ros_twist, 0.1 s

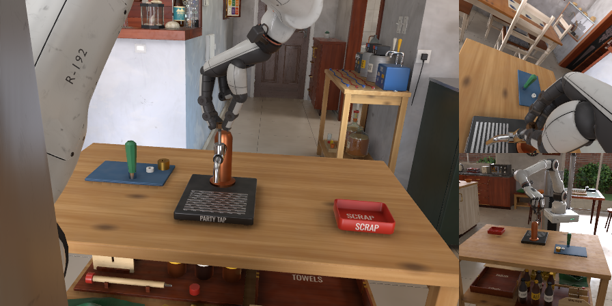R 536 -364 214, 4 3 -100, 78 62 5, 8, tips 22 53 176, 34 82 178, 9 83 178, -14 61 79, -31 60 72. Camera -264 -118 443, 89 -30 -34, -31 -95 3

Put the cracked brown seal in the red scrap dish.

twist: {linear: {x: -0.005, y: 0.003, z: 0.047}, angular: {x: 0.00, y: 0.00, z: 0.00}}
gripper: {position: 0.000}
thumb: {thumb_x: -0.001, thumb_y: -0.012, thumb_z: 0.010}
index: {index_x: 0.005, index_y: 0.010, index_z: 0.005}
middle: {middle_x: 0.000, middle_y: 0.000, middle_z: 0.000}
ring: {ring_x: 0.000, ring_y: 0.000, ring_z: 0.000}
little: {little_x: 0.000, little_y: 0.000, little_z: 0.000}
